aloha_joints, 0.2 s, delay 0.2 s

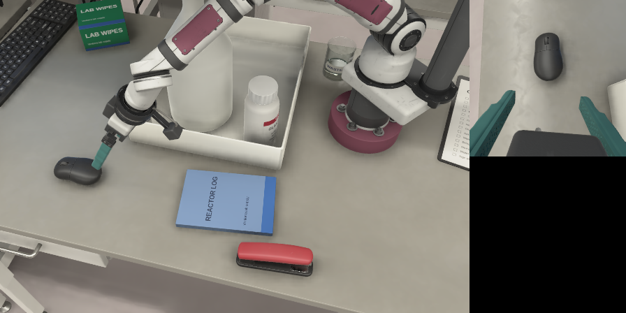R joints 13 47 78 -38 39 57, 555 -193 126, 33 -34 -88, -84 -53 -11, 80. Camera 682 401 826, -36 -49 -79, -81 59 0
[0.226, 0.813, 1.364, -0.665, 0.685, 0.994, 1.00]

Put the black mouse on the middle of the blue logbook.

[0.264, 1.059, 1.075, -0.771, 0.700, 0.860, 1.00]
